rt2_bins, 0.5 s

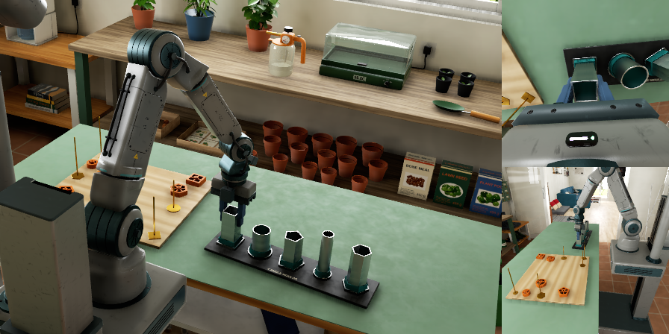R 431 -120 89, 0 0 -100, -5 -100 0, 39. Base. Camera -868 -679 1047, 81 32 -49, 40 -91 6

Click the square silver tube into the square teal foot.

0 128 128 133 128 128 128 255 128 128 128
